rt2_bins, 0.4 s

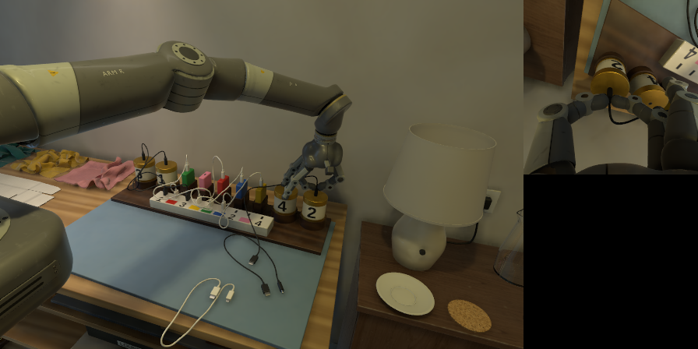R 798 -288 154, 19 7 -98, -36 93 -1, 3, tips 0 -15 159, 30 95 176, 0 11 161, -30 94 177. Base. Camera -74 -423 627, 84 30 -45, 35 -93 4

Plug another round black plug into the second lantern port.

0 129 128 137 128 128 128 241 128 105 140 128 144 118 128 162 150 128 149 115 128 128 128
